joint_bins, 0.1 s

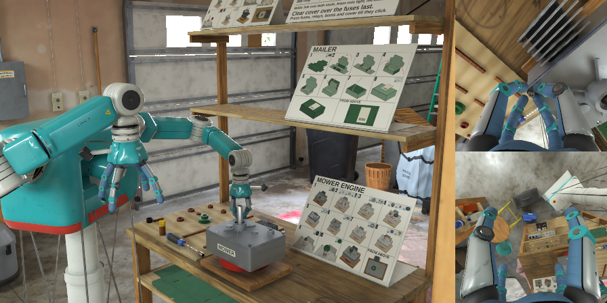R joints 73 75 -39 111 107 -113 -33, 388 -326 443, 0 1 -100, 0 100 1, 126, tips 0 -73 123, 72 0 123, 0 72 123, -72 0 123. L joints 52 72 -65 104 80 -76 -168, 427 378 156, 0 0 -100, 86 -51 0, 16, tips 0 14 122, 15 0 123, 0 -16 123, -14 0 122. Torso joints 639. Base. Camera 906 -1187 751, -31 93 -21, 95 32 -2

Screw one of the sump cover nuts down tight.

128 128 128 128 128 128 128 255 128 128 128 128 128 128 128 128 128 128 128 128 128 128 128 128 128 128 128 48 128 128 128 128 128 128 128 129 127 128 128 128 128 128 128 128
